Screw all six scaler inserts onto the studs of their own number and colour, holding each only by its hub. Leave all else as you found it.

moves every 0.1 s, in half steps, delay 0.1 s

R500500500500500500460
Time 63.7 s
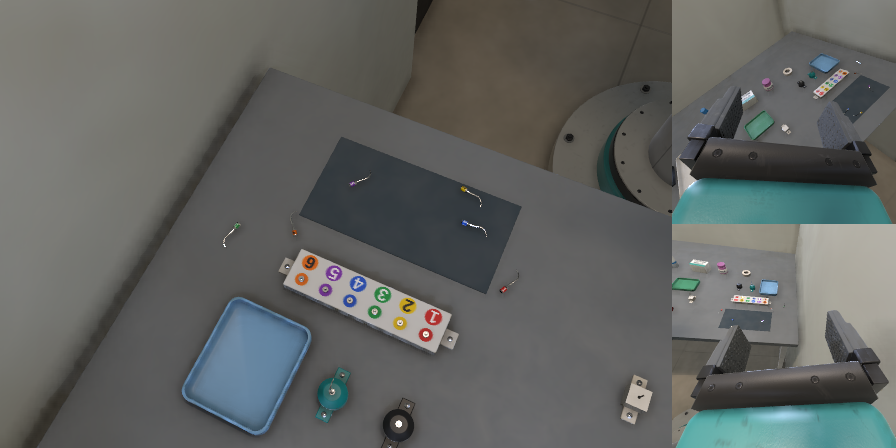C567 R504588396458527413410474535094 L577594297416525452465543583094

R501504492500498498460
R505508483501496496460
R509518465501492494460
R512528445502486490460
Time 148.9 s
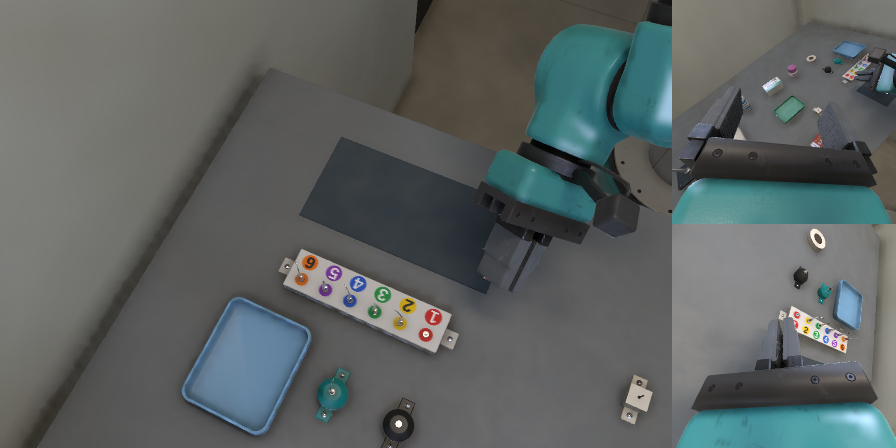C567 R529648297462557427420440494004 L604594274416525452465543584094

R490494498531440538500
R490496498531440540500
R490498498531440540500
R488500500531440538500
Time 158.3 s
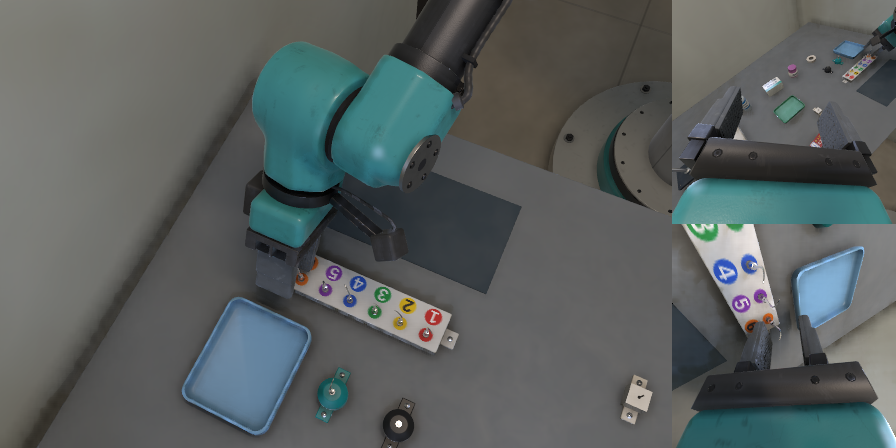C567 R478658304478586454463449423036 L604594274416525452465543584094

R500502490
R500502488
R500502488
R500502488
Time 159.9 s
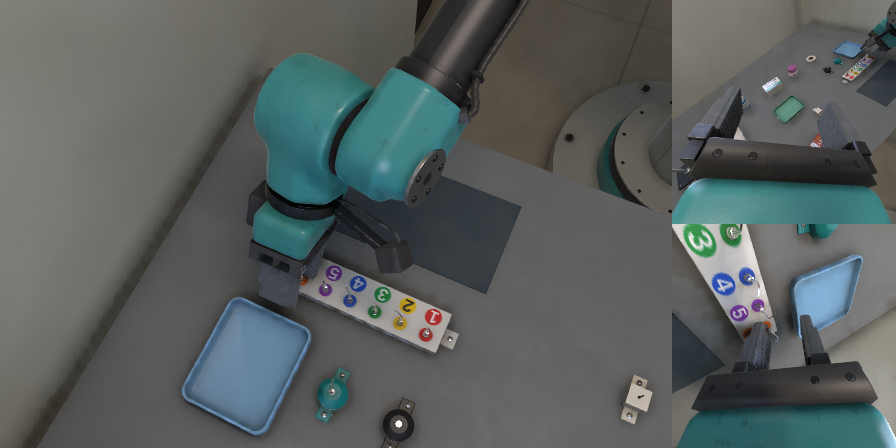C567 R480658302479587456463451421038 L604594274416525452465543584094

R528500473
R532500469494498501507
R535498468494498501500
R536498468
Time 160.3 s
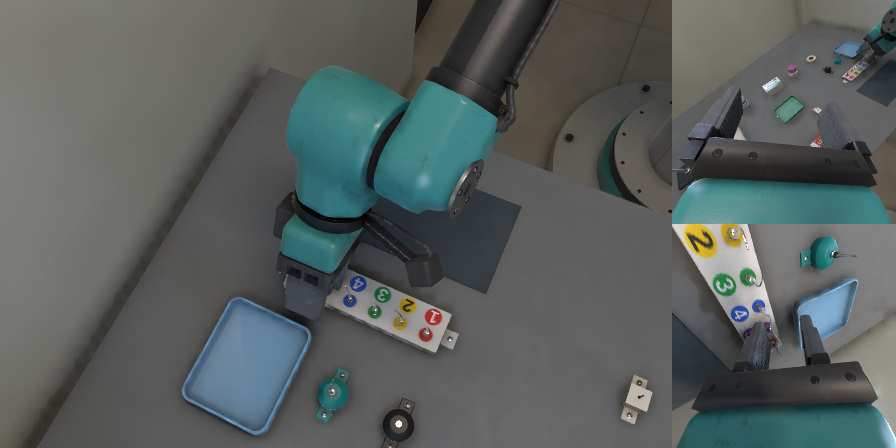C567 R486659298479587456463451421039 L604594274416525452465543584094

R541498467
R541498465
R541498465
R541498467
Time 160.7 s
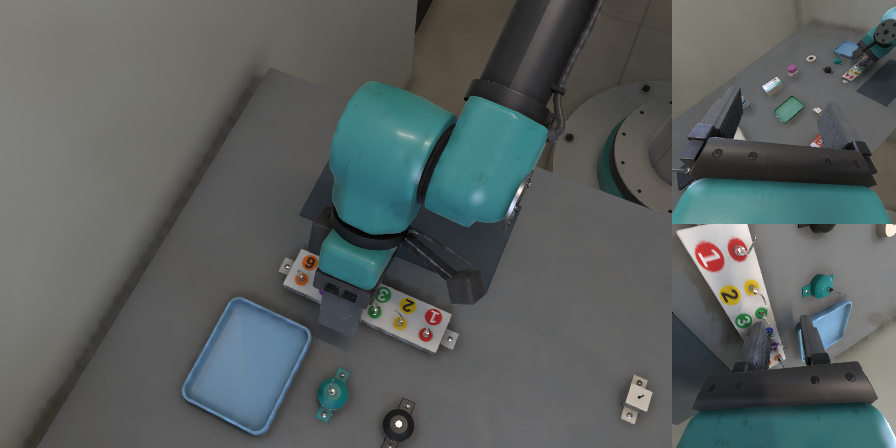C567 R495659294479587456462451421039 L604594274416525452465543584094

R541500465
R541500465
R541498467
R541498465
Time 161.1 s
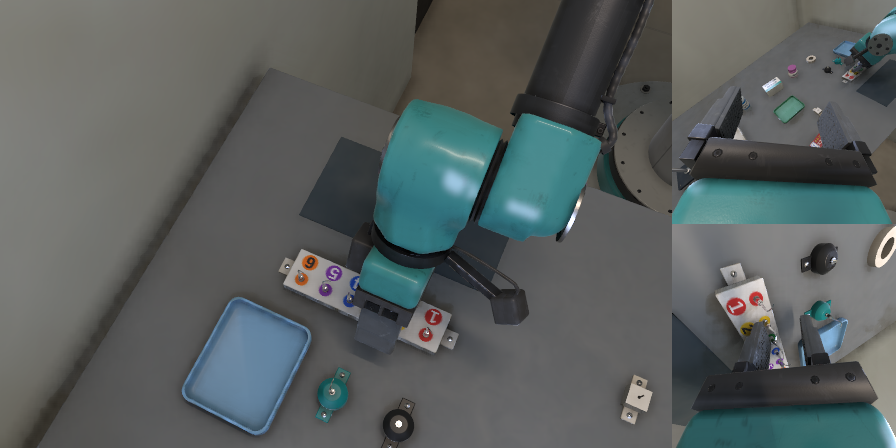C567 R504659290478587456462451421038 L604594274416525452465543584094

R539498467
R539498467
R538498469
R531498477
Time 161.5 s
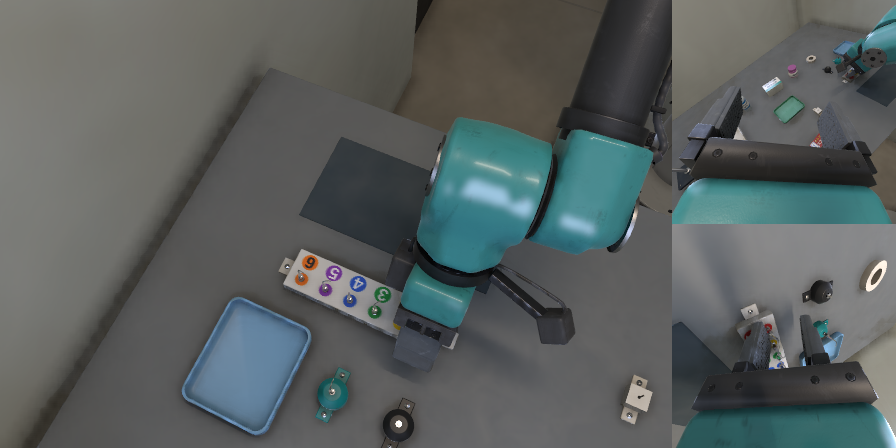C567 R512659286479587456463451421038 L604594274416525452465543584094

R520498490
R514498501
R506498509 L500500498
R489500516
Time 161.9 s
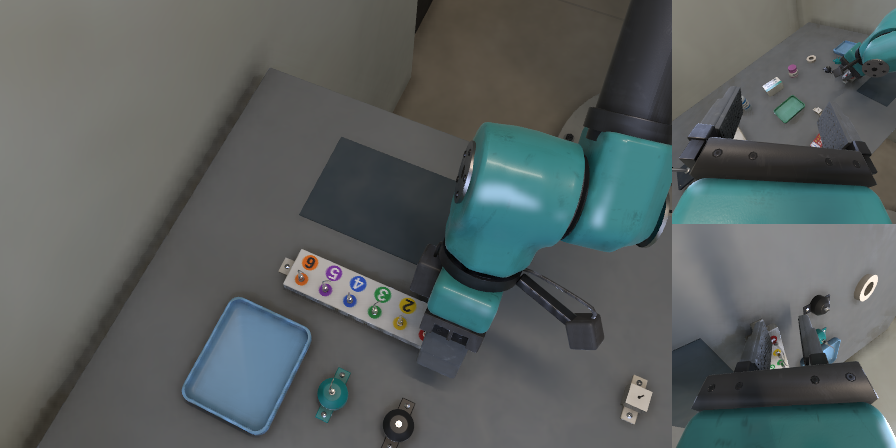C567 R517658284478586454463449423036 L604594274416525452465543584094

R466500520 L500500500
R437500531
R413500541
R400502546
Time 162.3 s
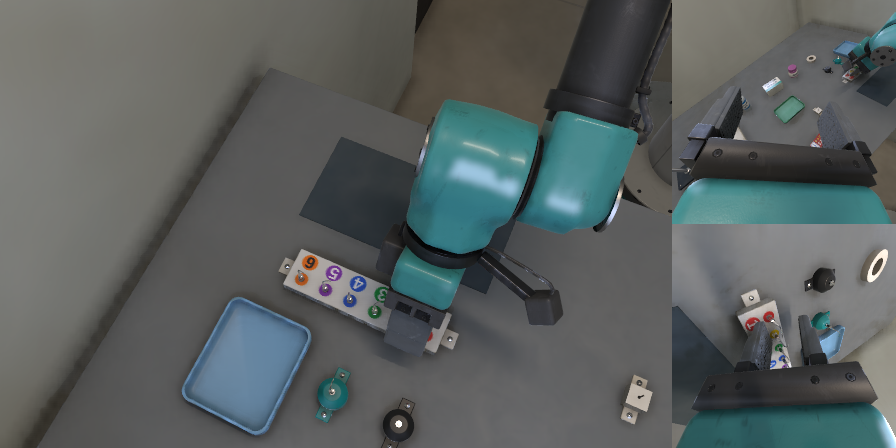C567 R506658291478586453463448423036 L604594274416525452466543584094

R397502548
R402500547
R417500539
R440500529
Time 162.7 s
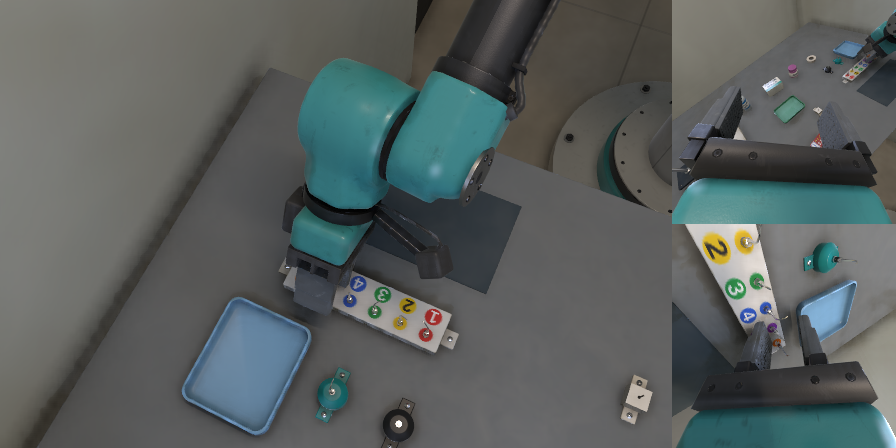C567 R485658301478586453463449423036 L604594274416525452465543584094

R462500517
R480500500
R492502486
R497502481
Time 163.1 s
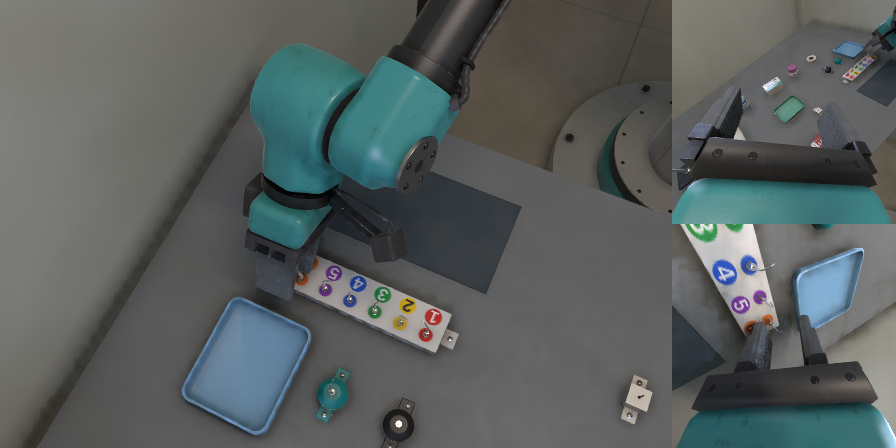C567 R478659303479586453463449423036 L604594274416525452465543584094

R497502485
R497502485
L498500500
R498502487
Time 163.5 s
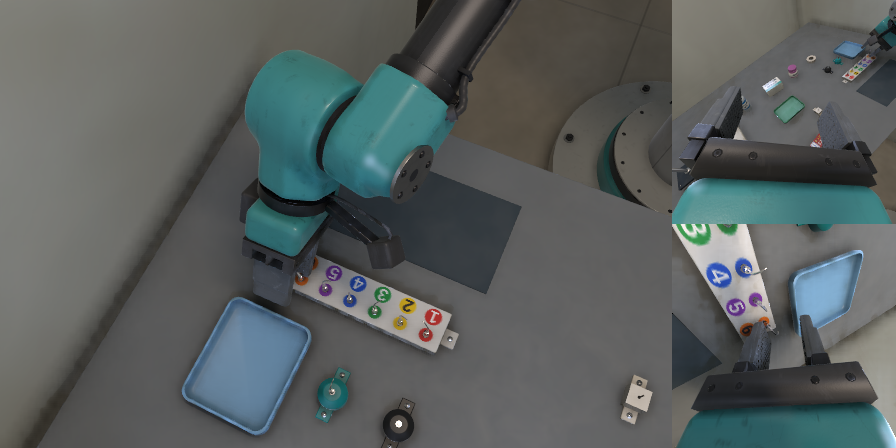C567 R478658302480587455463450422038 L604594274416525452465543584094

L500502500
hold
R503502484495502503500
R523502476
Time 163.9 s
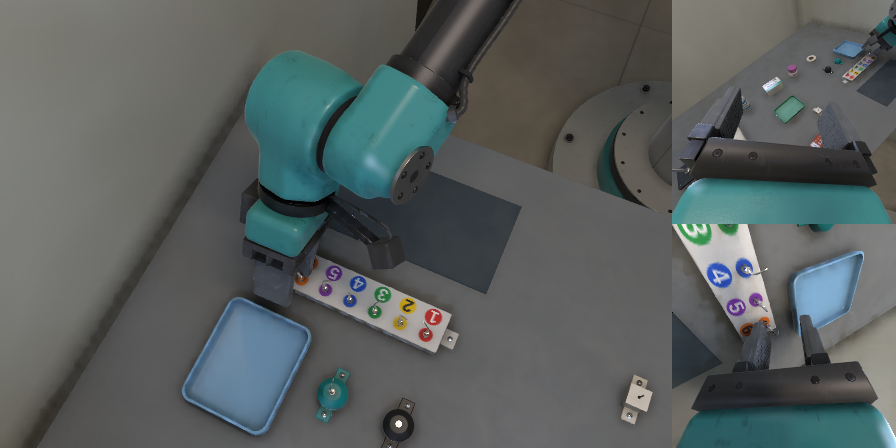C567 R478658302479587455463451421038 L604594274416525452465543584094

R541502467
R550500463
R550498463493500503507
R550498461
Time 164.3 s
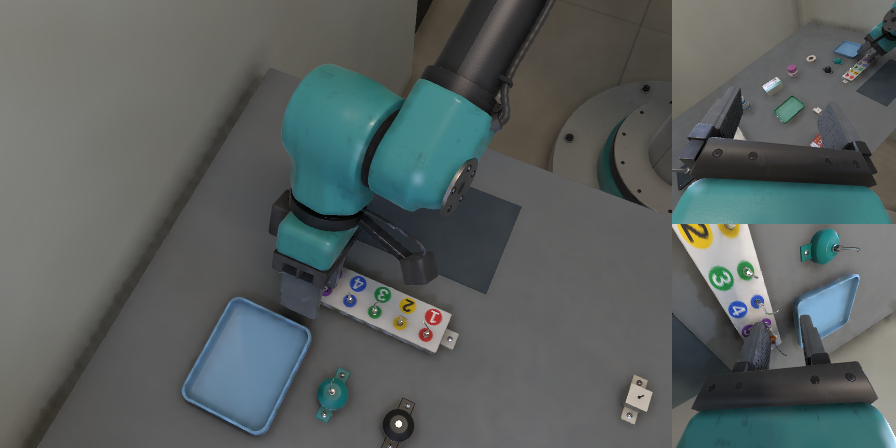C567 R486659299478587455463450422039 L604594274416525452465543584094

R550498463496500501500
R550498461
R550498463
R550498461
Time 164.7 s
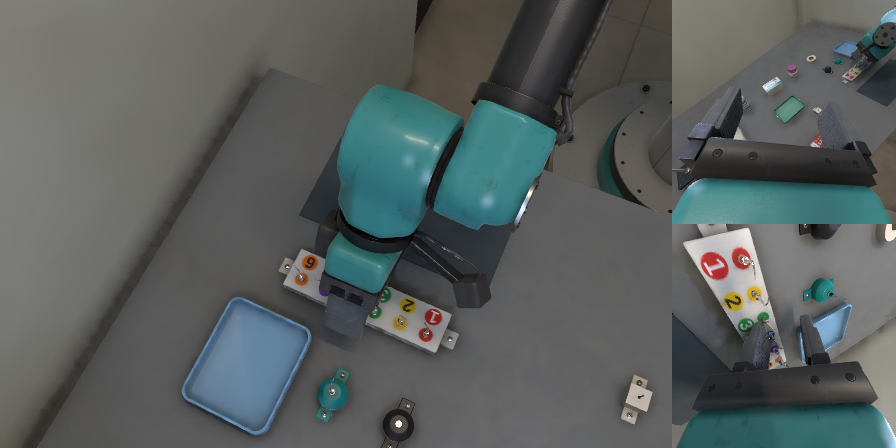C567 R496659293478587456462451421039 L604594274416525452465543584094

R550498461
R548498462
R548498462
R548498462
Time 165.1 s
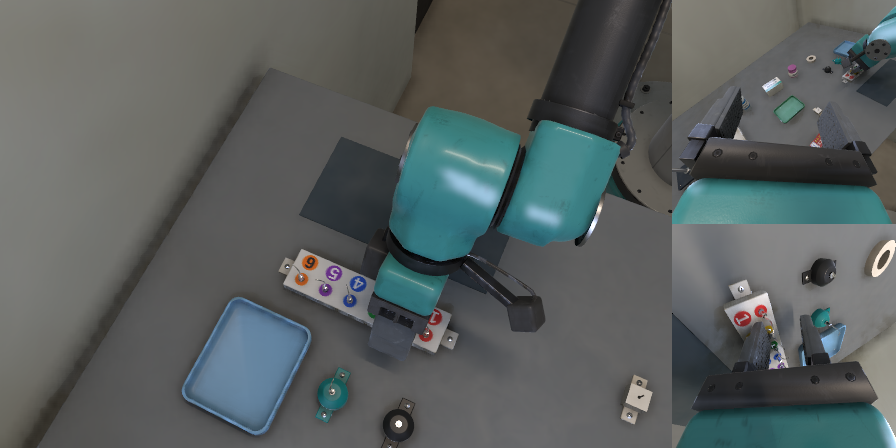C567 R507659288478587456463451421039 L604594274416525452465543584094

R545498466
R537498474
R523498488
R516498499
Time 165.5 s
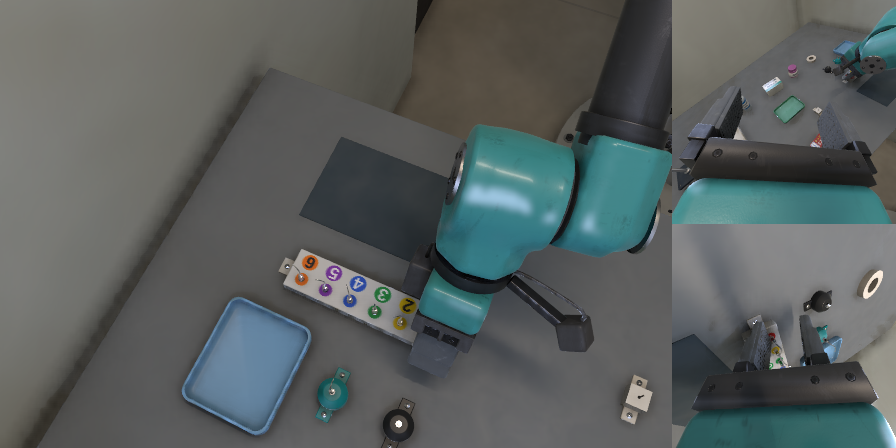C567 R515659284478587455463450422038 L604594274416525452465543584094

R506498509 L500500500
R489500516
R466500520 L500500500
R437500531
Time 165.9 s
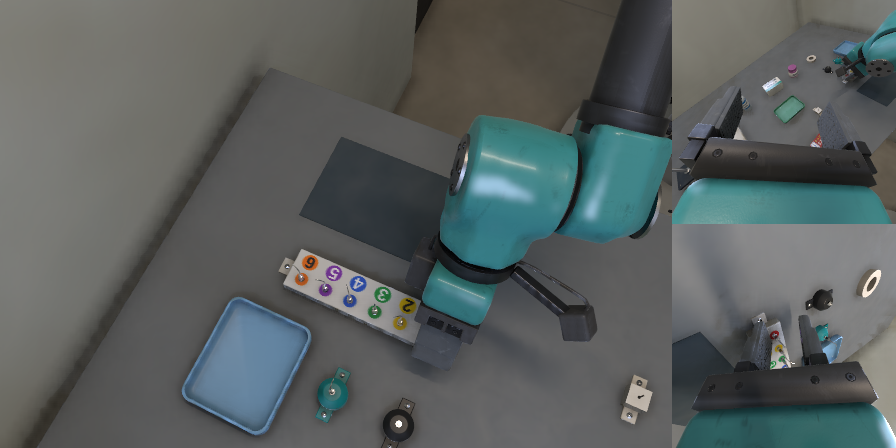C567 R514658286477586454463449422036 L604594274416525452465543584094

R415500541
R402500547
R397500548
R402500547
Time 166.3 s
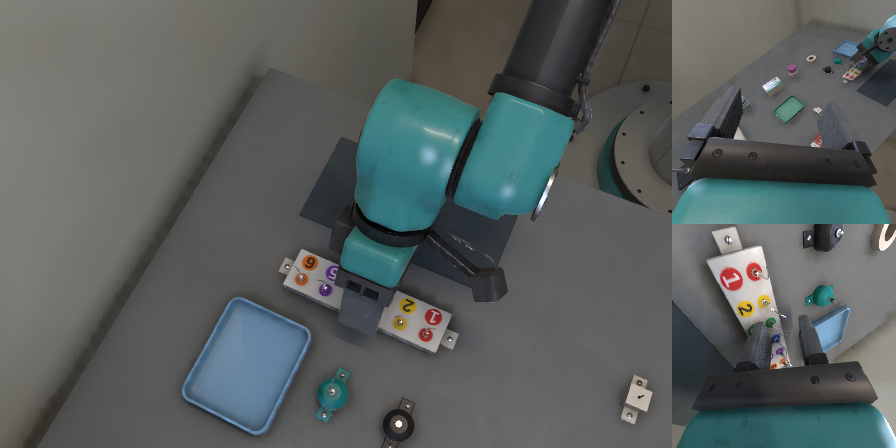C567 R495658296478586453463448423036 L604594274416525452465543584094

R415500541
R440500529
R463500515
R482500499
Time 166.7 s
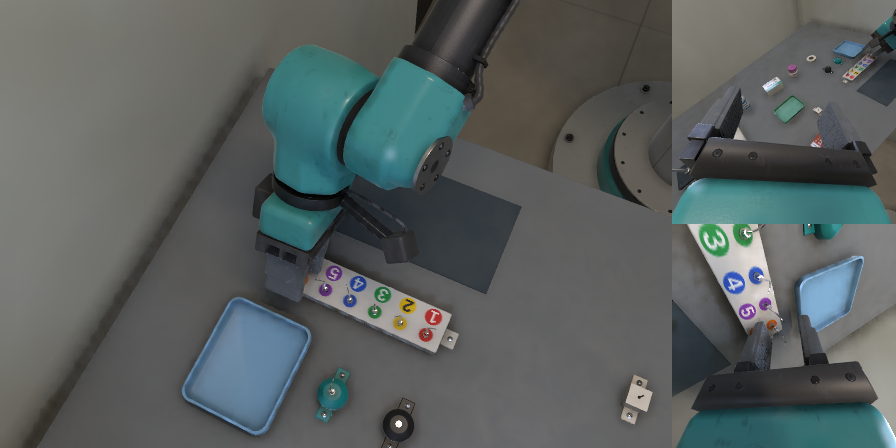C567 R479658304478586453463448422036 L604594274416525452465543584094

R492502486
R495502483
R497502485
R499502486
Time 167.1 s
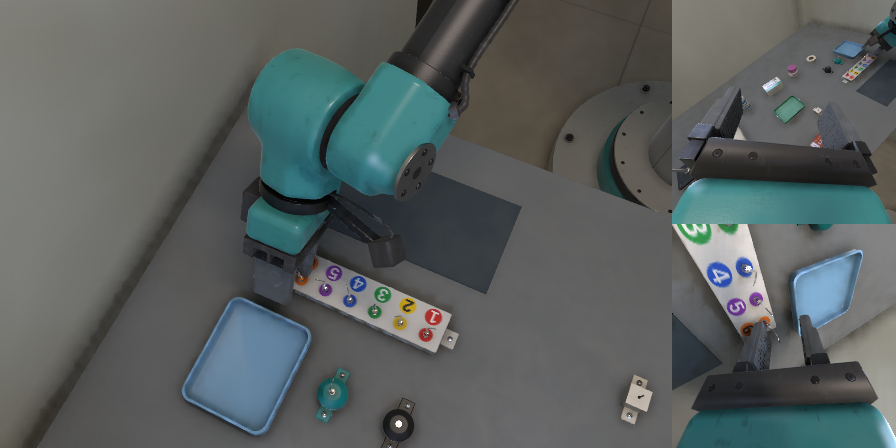C567 R478658303479586454463449422038 L604594274416525452465543584094

L498500500
R498502487
hold
R503502484
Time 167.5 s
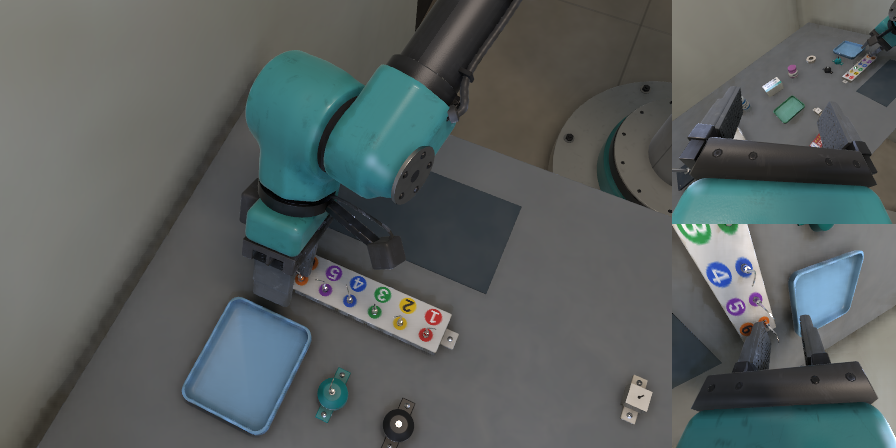C567 R478658303479587455463450421039 L604594274416525452465543584094

R523502476
R541502467
R550500463
R548500462494502501507
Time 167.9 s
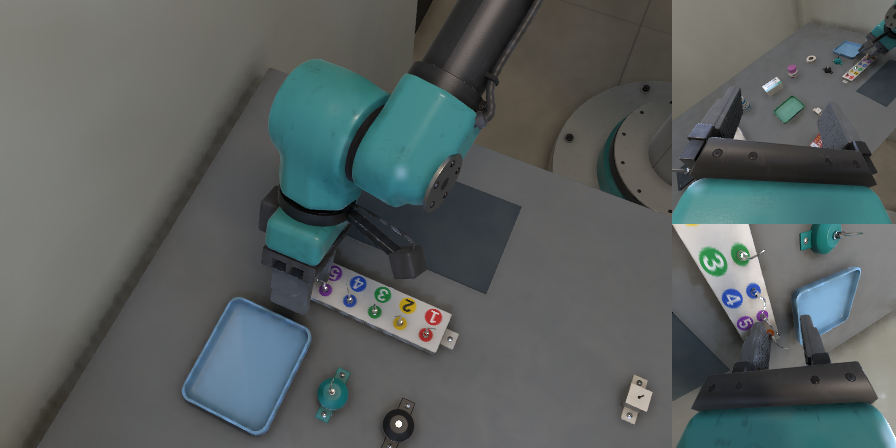C567 R483659300478587456463451421039 L604594274416525452465543584094

R550498461
R550498463
R550498461 L502500500
R550498463
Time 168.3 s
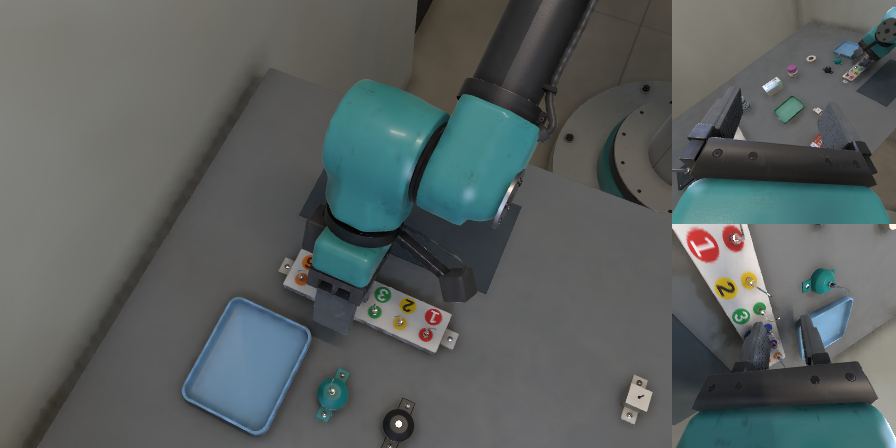C567 R494659295479587456462451422039 L604594274416525452465543584094

R550498463 L500500498
R550498461
R548498462
R548498462
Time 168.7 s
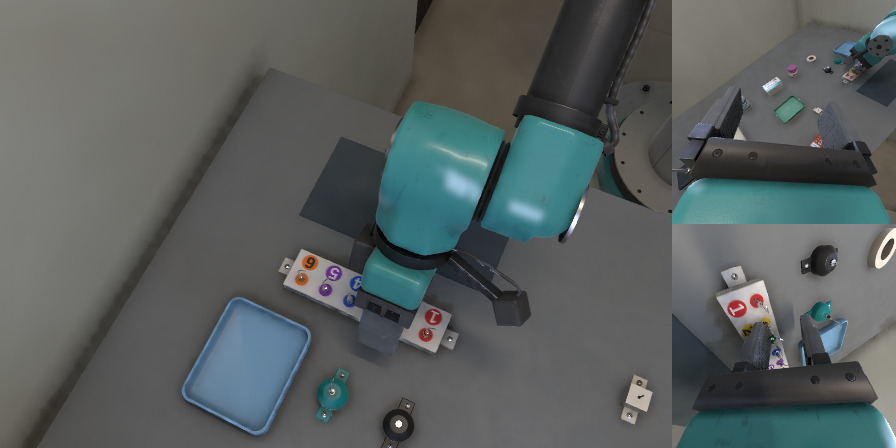C567 R504659290478587456462451422039 L604594274416525452465543584094

R550498463
R545498466
R537498474
R525498488
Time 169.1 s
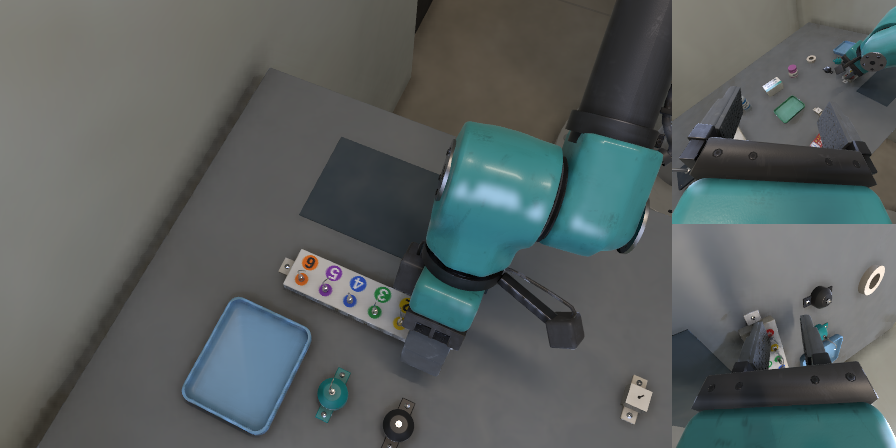C567 R514659285478587456462451422039 L604594274416525452465543584094

R516496499
R506498509
R489500516500498500500 L500500500
R463500522
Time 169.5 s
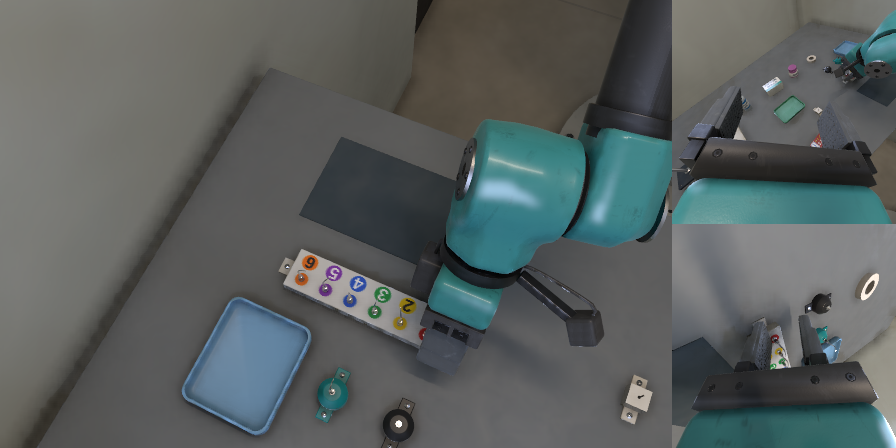C567 R516658285478586454463449423036 L604594274416525452465543584094

R437500531500500500500
R415500541
R402500545
R397500548 L500500500
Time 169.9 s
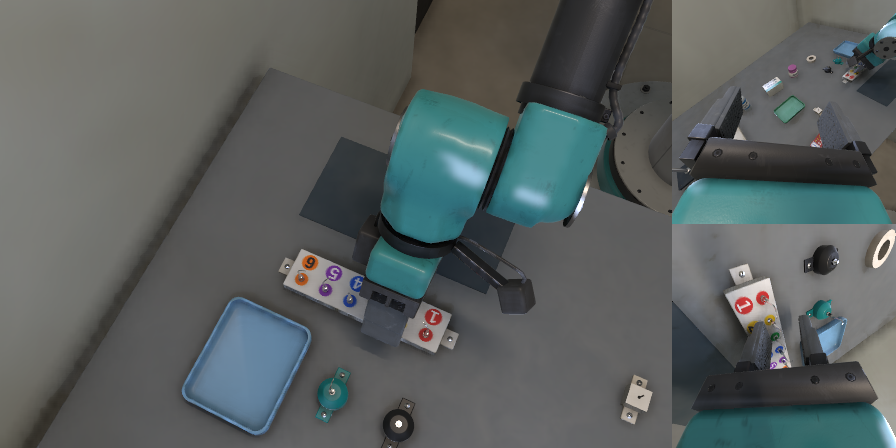C567 R501658293478586454463449423036 L604594274416525452465543584094

R402500547
R415500541
R440500529
R463500515
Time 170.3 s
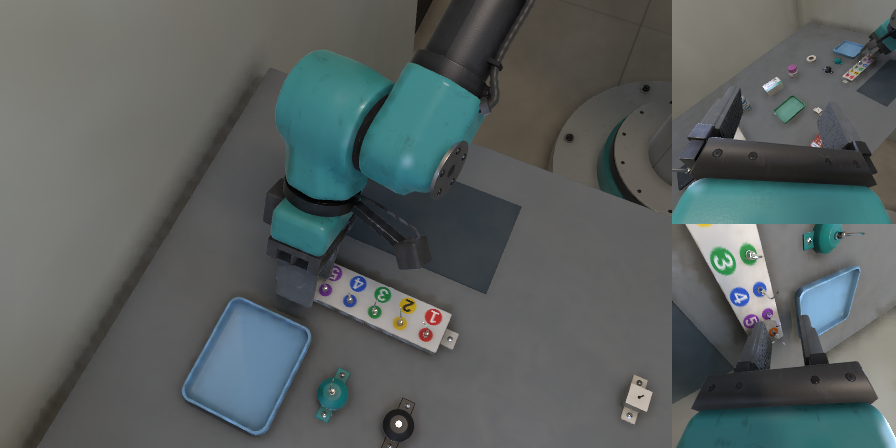C567 R481658303478586453463449422036 L604594274416525452465543584094

R482500499
R492502486
R497502483
R497504485
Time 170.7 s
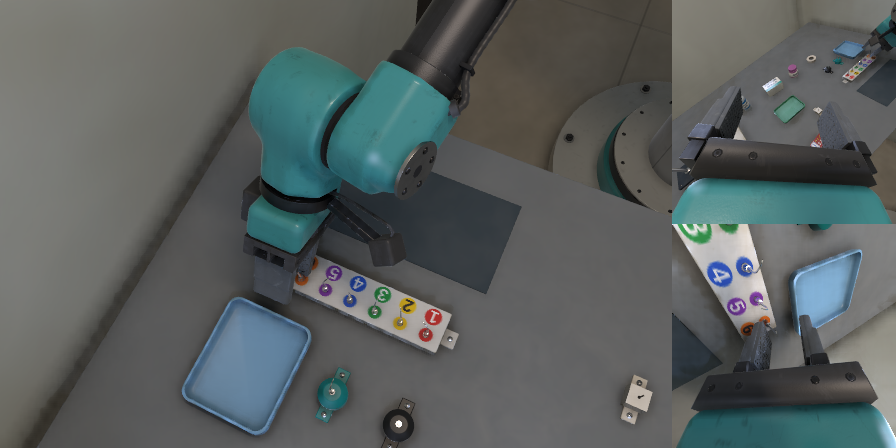C567 R478658303478586454463449422037 L604594274416525452465543584094

R497502485
L498502500
R498502487
hold
